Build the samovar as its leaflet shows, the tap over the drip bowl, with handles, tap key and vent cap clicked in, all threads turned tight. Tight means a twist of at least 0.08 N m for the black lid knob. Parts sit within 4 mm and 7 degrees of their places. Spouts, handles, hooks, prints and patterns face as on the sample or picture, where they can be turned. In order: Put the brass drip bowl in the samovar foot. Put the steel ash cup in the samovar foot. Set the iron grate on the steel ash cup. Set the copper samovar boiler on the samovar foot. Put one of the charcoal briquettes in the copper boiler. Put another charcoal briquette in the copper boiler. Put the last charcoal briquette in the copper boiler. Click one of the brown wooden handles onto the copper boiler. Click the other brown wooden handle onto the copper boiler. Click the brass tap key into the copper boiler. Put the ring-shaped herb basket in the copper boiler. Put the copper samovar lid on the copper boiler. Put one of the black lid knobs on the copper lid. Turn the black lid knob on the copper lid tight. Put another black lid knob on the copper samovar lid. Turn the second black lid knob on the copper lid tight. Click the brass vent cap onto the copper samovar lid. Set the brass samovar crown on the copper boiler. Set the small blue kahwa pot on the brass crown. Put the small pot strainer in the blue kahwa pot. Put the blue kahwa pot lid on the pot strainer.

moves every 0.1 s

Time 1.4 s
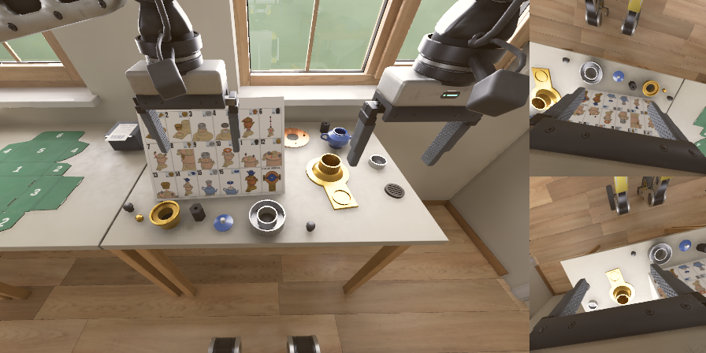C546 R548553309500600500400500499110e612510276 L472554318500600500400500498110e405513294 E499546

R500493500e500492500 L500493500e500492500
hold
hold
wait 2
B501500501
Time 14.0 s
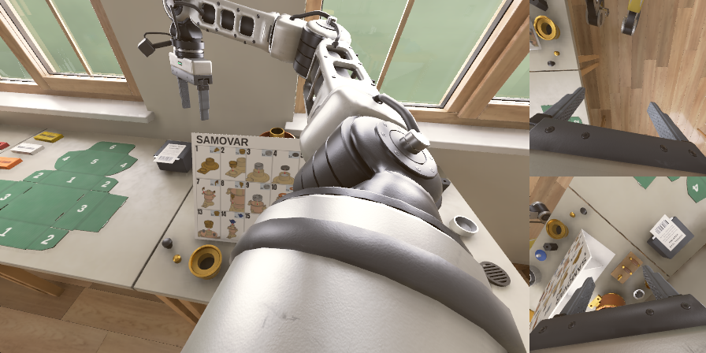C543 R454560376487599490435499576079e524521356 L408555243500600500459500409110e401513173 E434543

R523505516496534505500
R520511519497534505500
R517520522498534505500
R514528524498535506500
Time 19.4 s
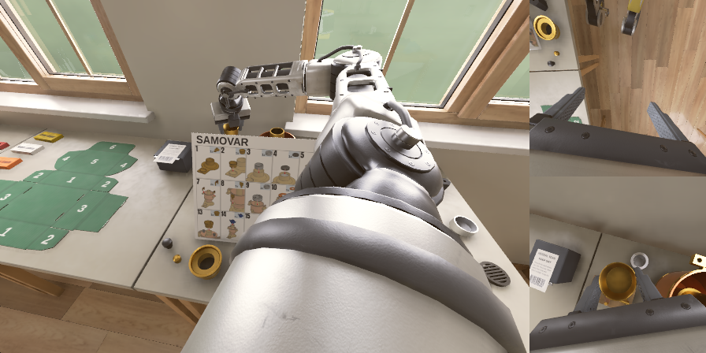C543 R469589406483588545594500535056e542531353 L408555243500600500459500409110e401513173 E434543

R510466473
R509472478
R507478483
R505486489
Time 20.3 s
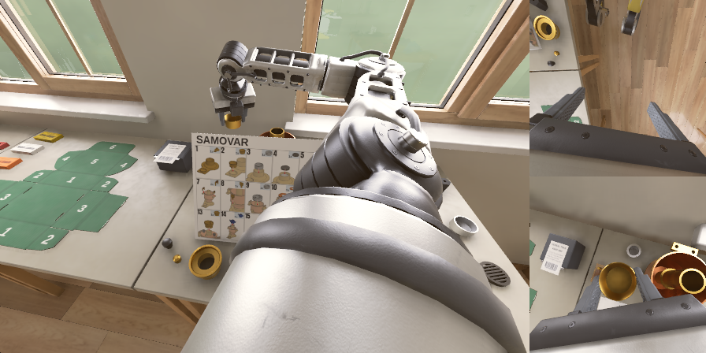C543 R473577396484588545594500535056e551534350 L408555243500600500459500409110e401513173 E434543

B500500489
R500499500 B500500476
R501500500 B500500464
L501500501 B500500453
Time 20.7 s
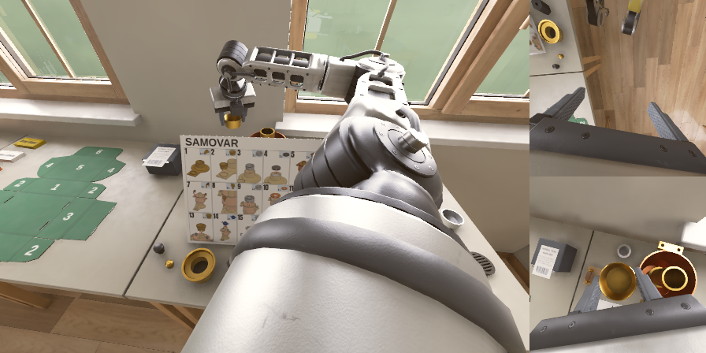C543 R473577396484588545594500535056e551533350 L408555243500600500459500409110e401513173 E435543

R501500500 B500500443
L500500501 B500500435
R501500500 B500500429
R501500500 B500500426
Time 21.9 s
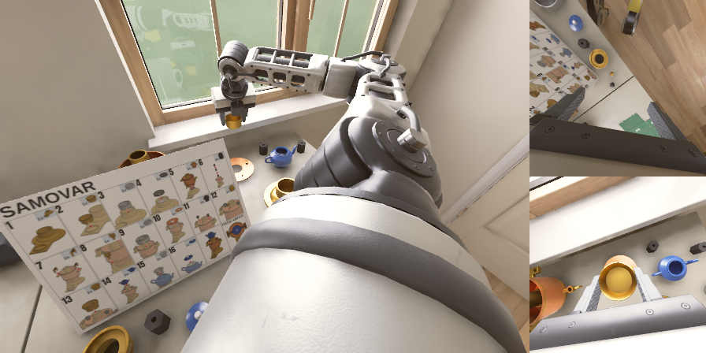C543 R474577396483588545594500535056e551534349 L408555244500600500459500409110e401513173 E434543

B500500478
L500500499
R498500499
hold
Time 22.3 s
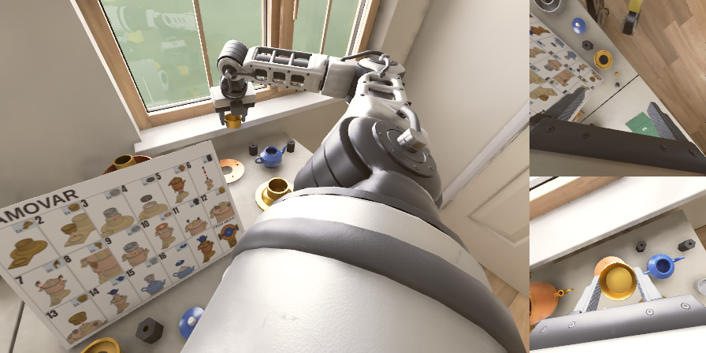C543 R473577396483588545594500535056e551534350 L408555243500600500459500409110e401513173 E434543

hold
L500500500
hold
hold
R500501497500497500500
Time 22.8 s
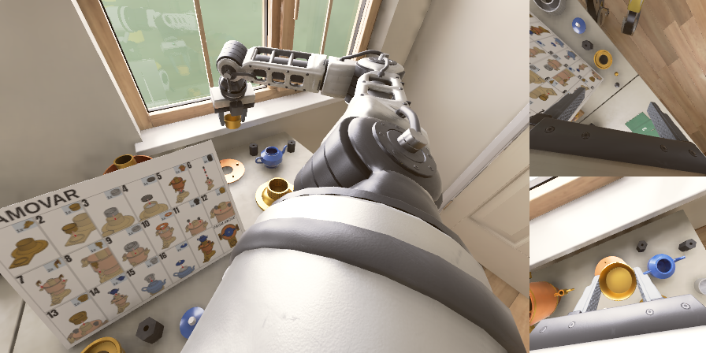C543 R473577396484588545594500535056e551533350 L408555243500600500459500409110e401513173 E434543

R501502493500494500500
R502504487500489500500
R503507481500483500500
R505510474500477500500
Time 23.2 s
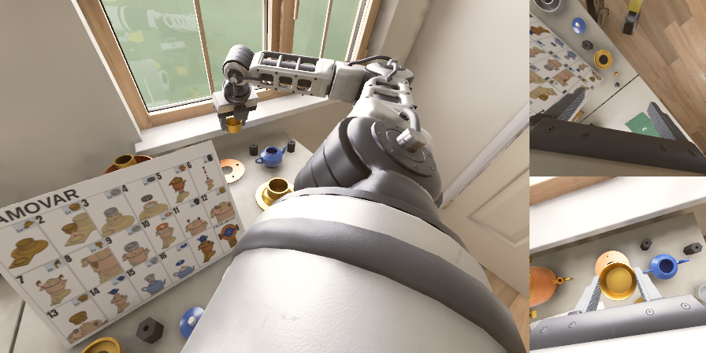C543 R473578392478588543589499546056e555536347 L408555243500600500459500409110e401513173 E434543

R507511470500473500500
R508511468500471500500
R509512468499470500500e524514480
R511513469499469500500
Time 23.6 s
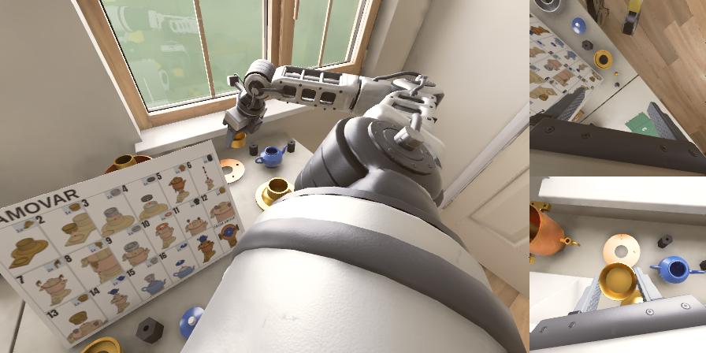C543 R477584377462588528558499581056e567541339 L408555243500600500459500409110e401513173 E434543

R512513470500469500500
R515514472500469500500
R516515473500469500500e515508482
R517516474500469500500e513509483
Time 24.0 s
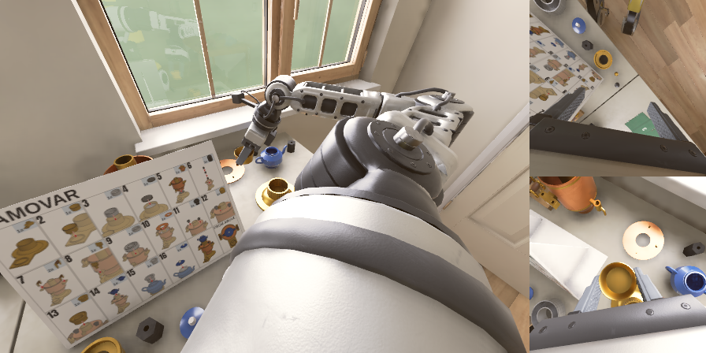C543 R483590365453588508516500599056e575544330 L408555243500600500459500409110e401514173 E434543

R518515474500469500500e511507485
R521515476500469500500e508504488
R523516477500469499500e507503490
R524516479500470500500e504503492
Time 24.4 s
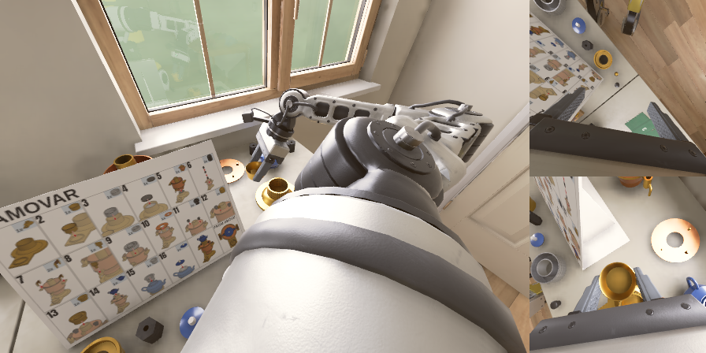C543 R492596354454588486470500596056e579546325 L408555243500600500459500409110e401513173 E434543

R525516480500470500500e504501493
R526516482500469500500e503499496
R528515483500469500500e503497497
R530516485500469500500e502497498
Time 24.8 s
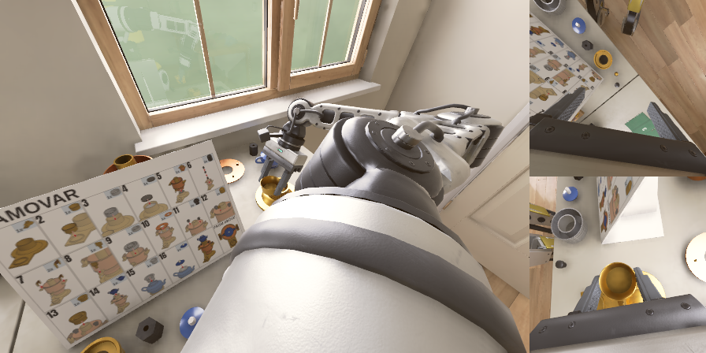C543 R503603346465588467431500573056e581546322 L408555243500600500459500409110e401513173 E434543

R531516486500469500500e501498499
R532517488500469500500e501499499
R533519490501470500500
R531520491501472499500
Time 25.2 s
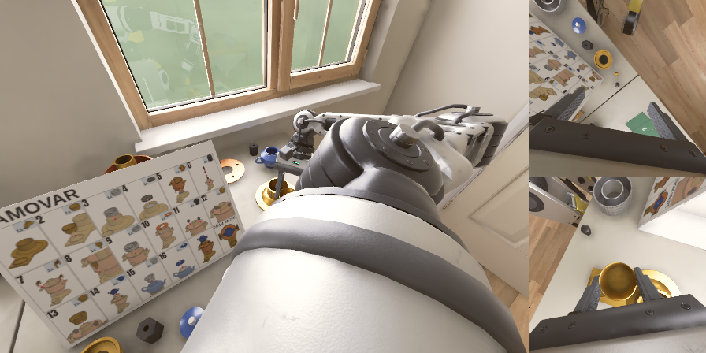C543 R517611340482588455406499535056e581545321 L408555243500600500459500409110e401513173 E434543

R528519493500476499500
R523519496500480500500e499499502
R519518497500485500500e499501501
R513514498500490500500e499501501
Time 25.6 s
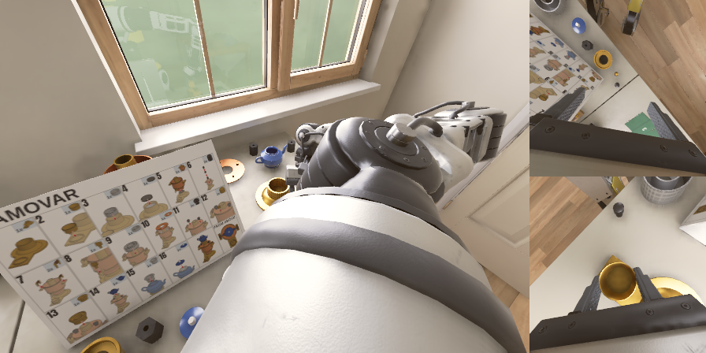C543 R528619338497588452400500505056e581544322 L408555243500600500459500409110e401513173 E434543

R507510499500494500500
hold
R500501501
hold
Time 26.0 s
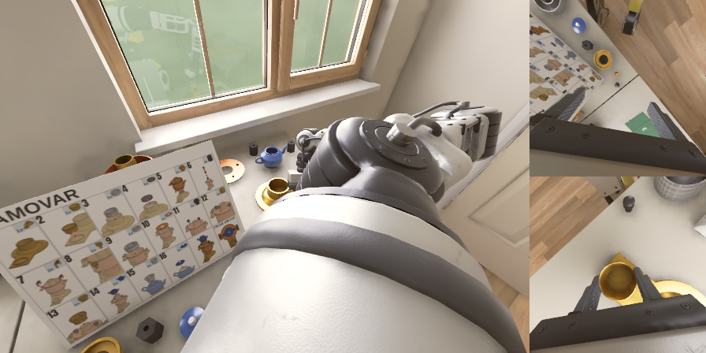C543 R529622338500588452400500500056e581544323 L408555243500600500459500409110e401513173 E434543

R500500500
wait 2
R500501500
R499503500
R498504500
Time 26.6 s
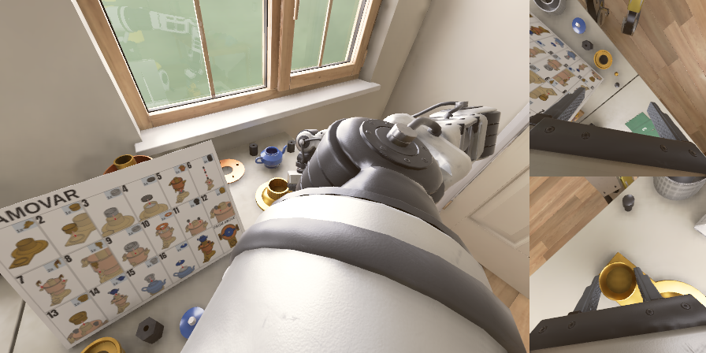C543 R529623338500588452400500500056e580544323 L408555243500600500459500409110e401513173 E434543

R498504499
R499505499
R499505500
R500505500
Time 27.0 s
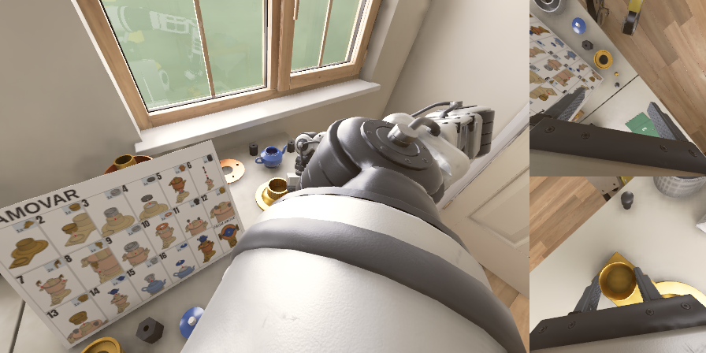C543 R529625338500588452400499500056e580545324 L408555243500600500459500409110e401513173 E434543

R500506500
R500505500
R500505501
hold
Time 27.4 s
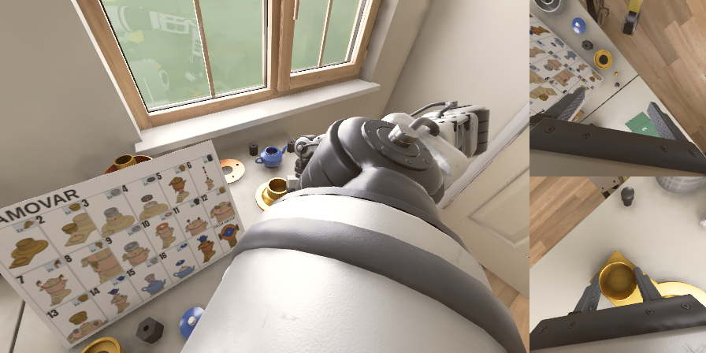C543 R529627338500588452400500500056e579545325 L408555243500600500459500409110e401513173 E434543

hold
R500500500
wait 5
R499500500500499500512
hold
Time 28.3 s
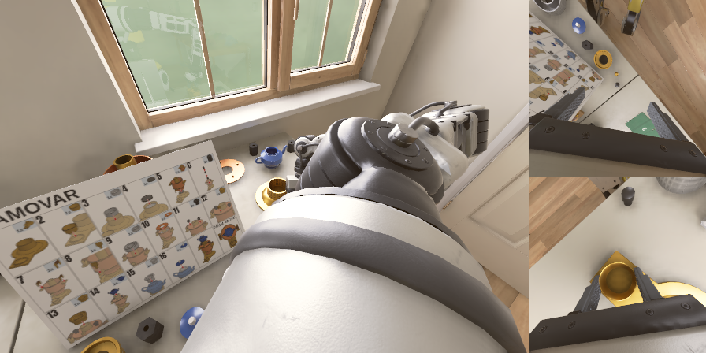C543 R529627338500588452400500499067e579545325 L408555243500600500459500409110e401513173 E434543

hold
hold
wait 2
R500495500
R501489501
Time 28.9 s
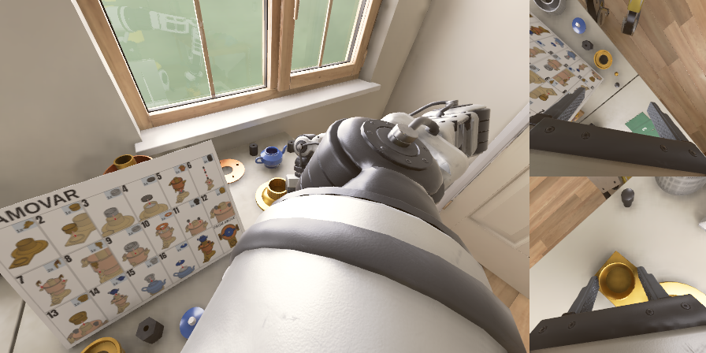C543 R529626338500588452400500499068e579545325 L408555243500600500459500409110e401513173 E434543

R501480502501500500500
R501474505502500500489
R505474514504500500500e507496491
R509479525508500500474e505497493
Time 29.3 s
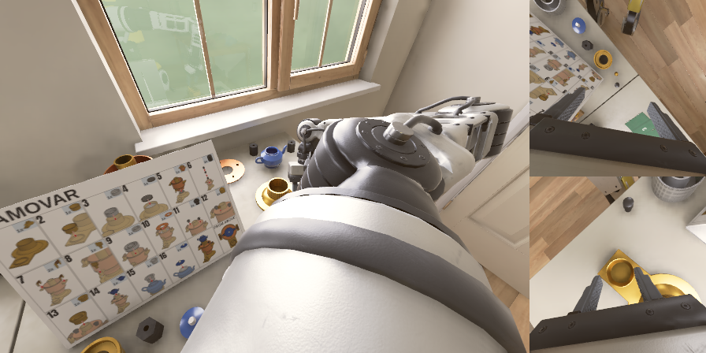C543 R530617341500589455400500499057e582542322 L408555243500600500459500409110e401513173 E434543

R513487539512500500500e503498496
R517493550515500500485e501499499
R518497557518500500500e499501501
R519501560519500500500e498501503
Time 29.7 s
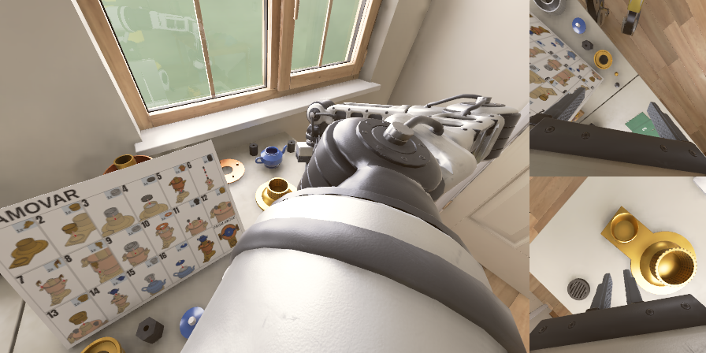C543 R537613364500598479400499499022e582542321 L408555243500600500459500409110e401514173 E434543

R519505560519500500500e496500506
R519508558518500500500e495502507
R517510552517500500500e495505506
R515511544515500499497e495507505
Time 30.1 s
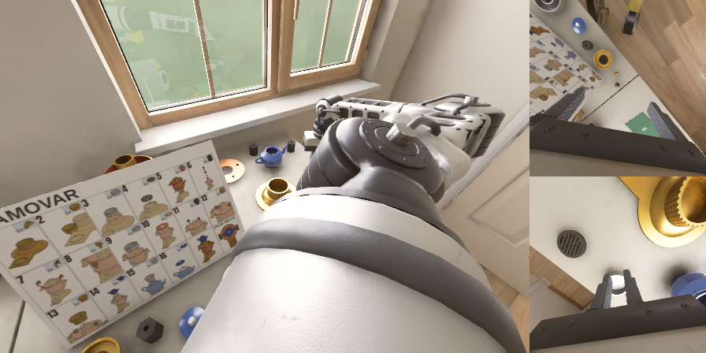C543 R545616388499600504400499500022e580543324 L408555243500600500459500409110e401513173 E434543

R511512534512500499500
R508513525508500500500
R505511516505500500500
R503508509503500500500
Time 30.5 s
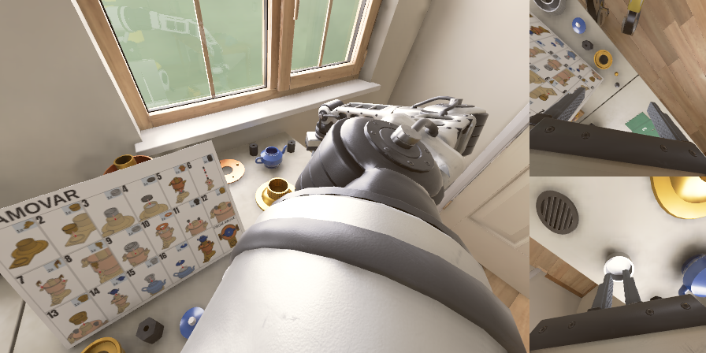C543 R549621397500599514400500500019e578545327 L408555243500600500459500409110e401513173 E434543

R501504504502500500500
hold
hold
hold
hold
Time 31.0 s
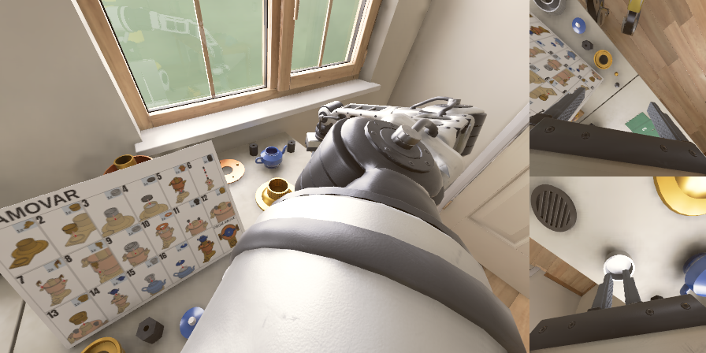C543 R549621398500599515400500500019e577545327 L408555243500600500459500409110e401513173 E434543

R498504500
R497509500
R497514500
R499516500e496506503
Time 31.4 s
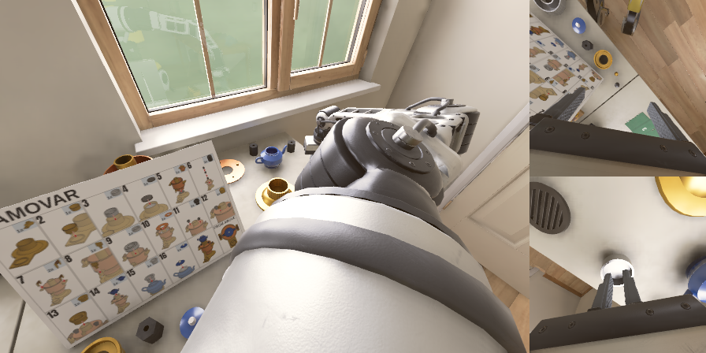C543 R548626398500599515400500500019e576546328 L408555243500600500459500409110e401514173 E434543

R500514500e497506502
R500509500e498504501
R499504500
R500501500500500500524
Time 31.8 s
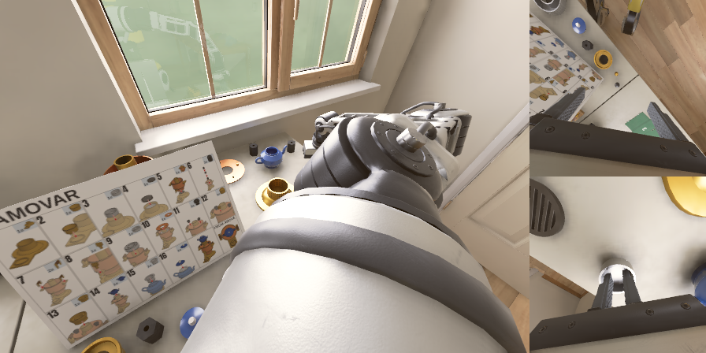C543 R548629398500599515400500500019e575548329 L408555243500600500459500409110e401514173 E434543

hold
R500499500
hold
R500498500
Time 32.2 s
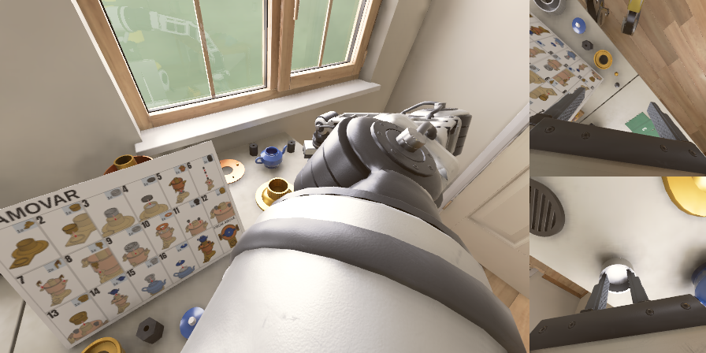C543 R548629398500599515400500500032e575547329 L408555243500600500459500409110e401514173 E434543

hold
hold
R500499500
hold
hold
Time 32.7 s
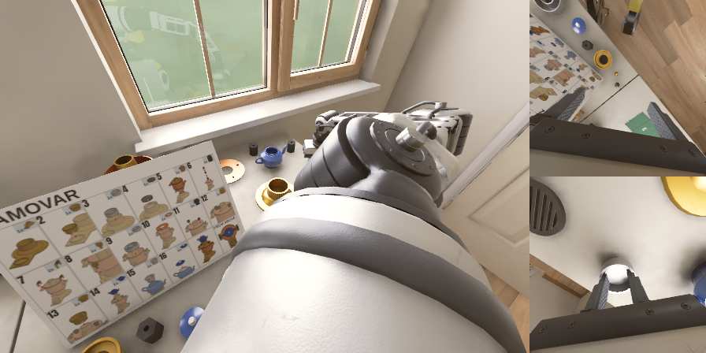C543 R548629398500599515400500500033e575547329 L408555243500600500459500409110e401514173 E434543

hold
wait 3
R499496499
R498490498500499500500
R494482494500497500500
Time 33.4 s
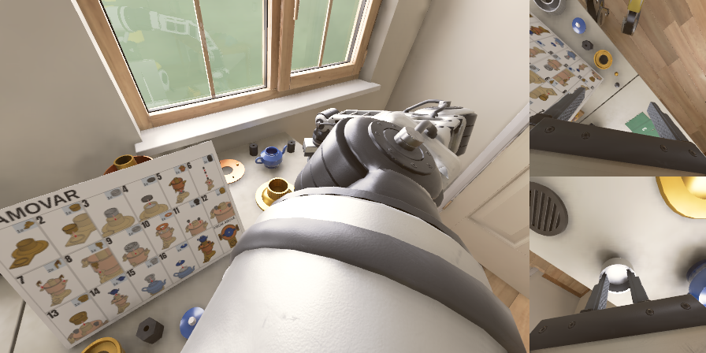C543 R547626397500599515400500499033e576547328 L408555243500600500459500409110e401514173 E434543

R489476490500495500500
R479474481500492500500e509495490
R470474474500489500500e509496489
R465475469500486500500e507496491
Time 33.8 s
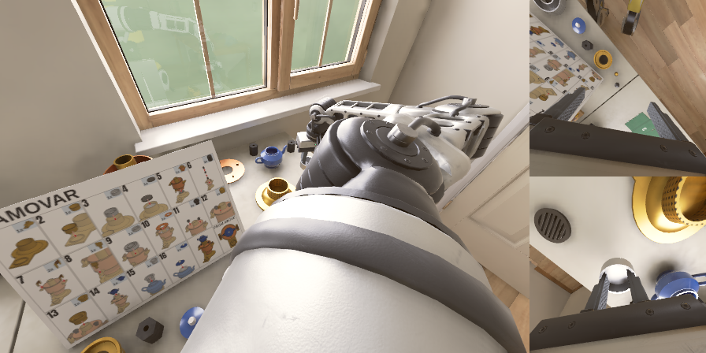C543 R537614388498599515401500485033e580544324 L408555243500600500459500409110e401514173 E434543

R463477467499485500500e505493495
R462481466499485500500e502494499
R461486465499484500500e499498502
R464493468500485501500e497499504
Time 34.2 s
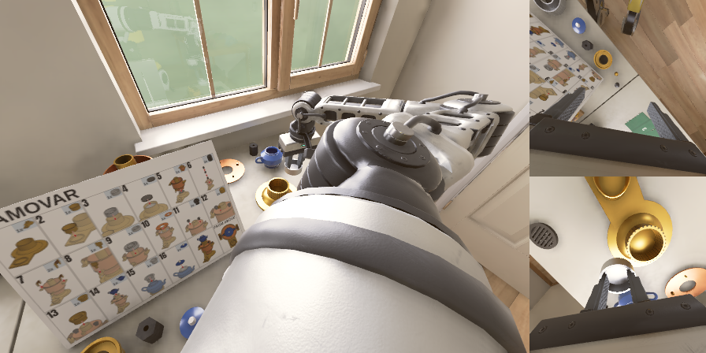C543 R520607373494599514407500462033e581541323 L408555243500600500459500409110e401513173 E434543

R469500472500488501500e495498507
R476505478499491500500e494497509
R482508484499493500500e494500508
R489509491500495500500
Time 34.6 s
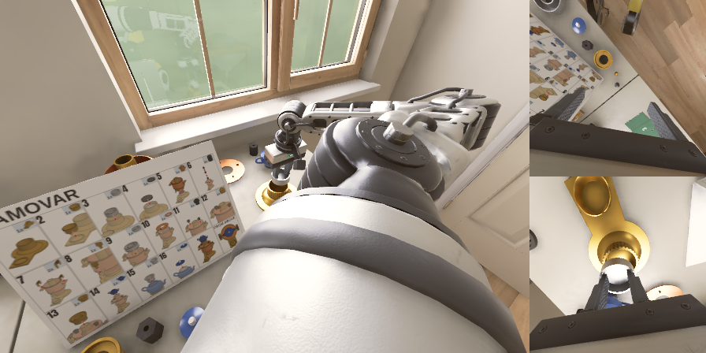C543 R511609365493599513413500451033e579541326 L408555243500600500459500409110e401513173 E434543

R494507495
hold
hold
hold
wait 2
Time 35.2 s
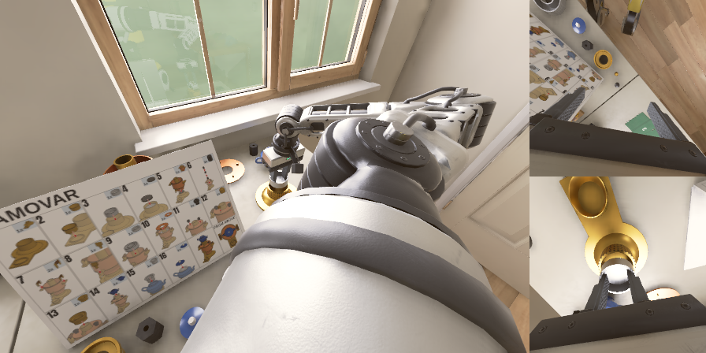C543 R510610364493599513414500450033e578541327 L408555243500600500459500409110e401513173 E434543

R500501500
R500503500
R500505500500499500500
R501505500
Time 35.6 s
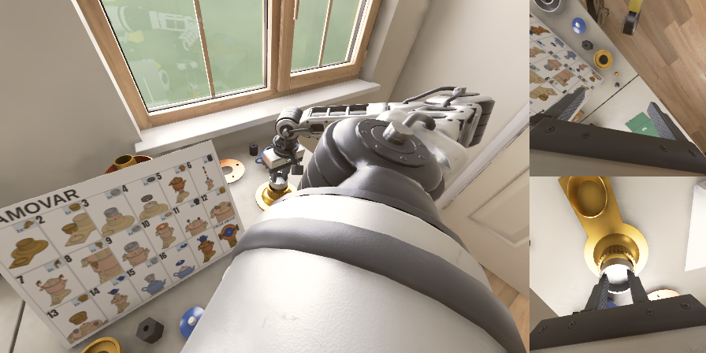C543 R510612364492599513414500449033e578541327 L408555243500600500459500409110e401513173 E434543

R501505500
R500505500
R500505500
R500505500
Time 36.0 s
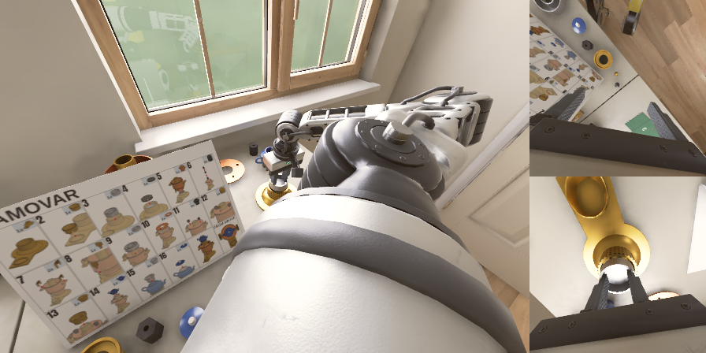C543 R510614364492599513414500449033e578541328 L408555243500600500459500409110e401513173 E434543

R500505500
R500505500
R500505500
R500505500
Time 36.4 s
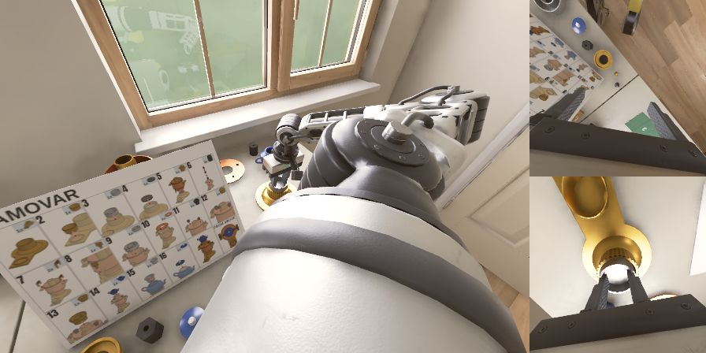C543 R510616364492599513414500449033e577540328 L408555243500600500459500409110e401513173 E434543

R499503500
hold
R500500500
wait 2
R500503500
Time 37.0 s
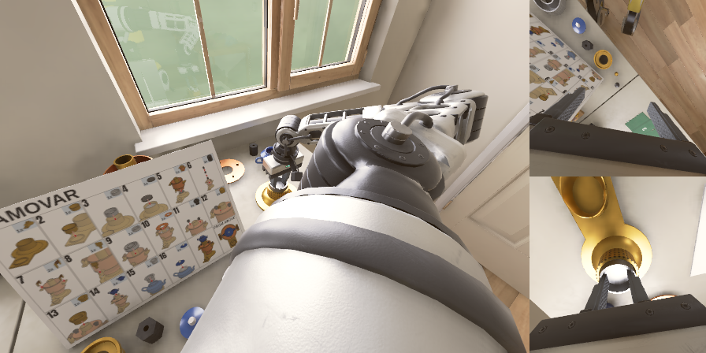C543 R510617364492599513414500449033e577540329 L408555243500600500459500409110e401513173 E434543

R500507500e500503500
R500511500e499504501
R500513500
R500511500
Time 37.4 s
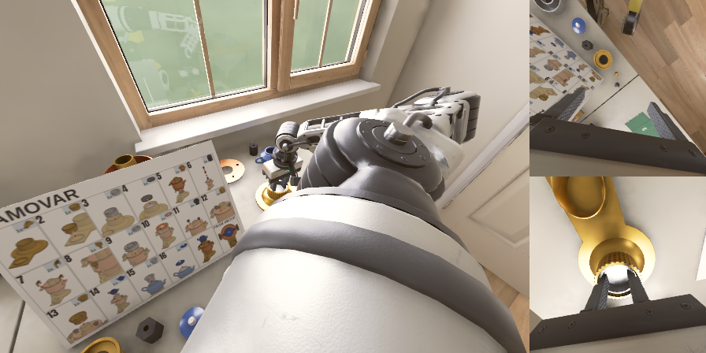C543 R510622364492599513414500449033e576541330 L408555243500600500459500409110e401513173 E434543

R500508500
hold
hold
hold
R500502500500500500490
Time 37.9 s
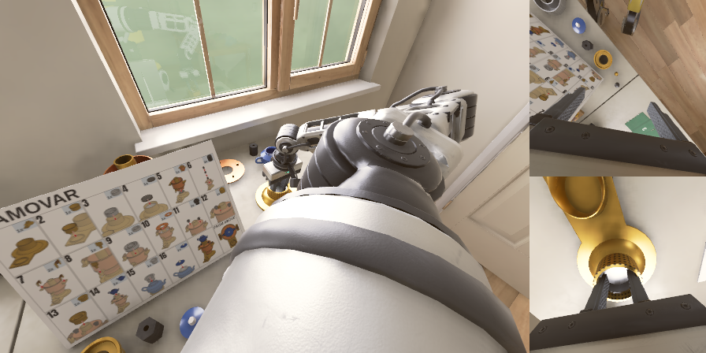C543 R510623364492599513414500449033e575541331 L408555243500600500459500409110e401513173 E434543

hold
hold
hold
hold
hold
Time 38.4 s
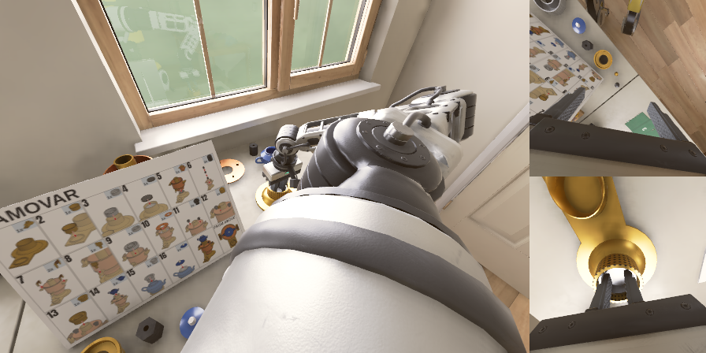C543 R510623364492599513414500449023e575541331 L408555243500600500459500409110e401513173 E434543

R500495500
R501489500
R502479500500501500500
R504472500499502500511e508500490
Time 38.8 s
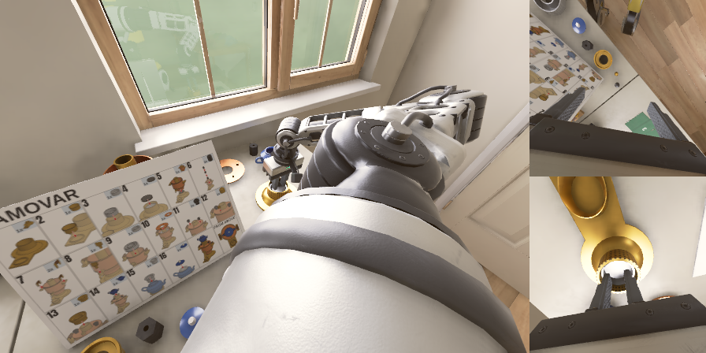C543 R510617364492599513414500450026e577540329 L408555243500600500459500409110e401513173 E434543

R512474501498505499500e510502487
R521481502497508498522e510501486
R535490503494513497500e513499482
R547497504492517497520e514498479
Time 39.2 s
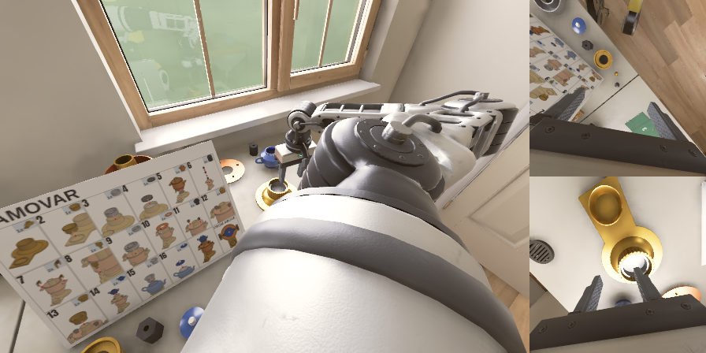C543 R522610365497600507407500464071e582541322 L408555243500600500459500409110e401513173 E434543

R555503505491520497500e513500478
R558507505490522497500e511501480
R558513504489522498500e507501486
R556518504490521499500e504503491
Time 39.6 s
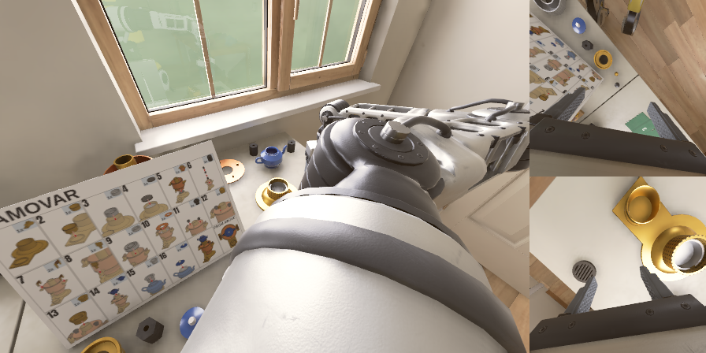C543 R547614367500600492400499495076e586541314 L408555243500600500459500409110e401513173 E434543

R549519504491519499500e502505494
R541519503493516500503
R531518502495512500500
R522516502496509500500
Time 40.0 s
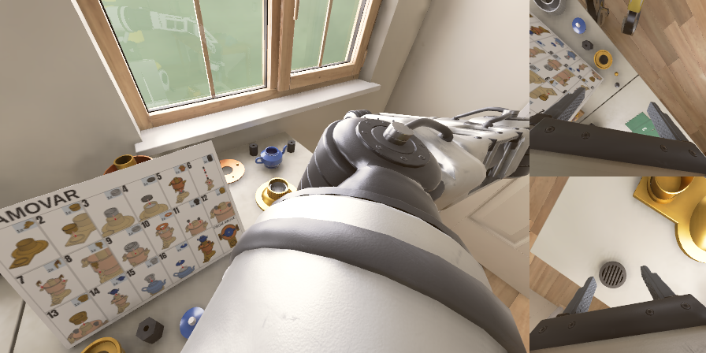C543 R563622368496598482402500517079e586543313 L408555243500600500459500409110e401513173 E434543

R513512502498505500500
R507508501499503500500
R504503500
R502501500
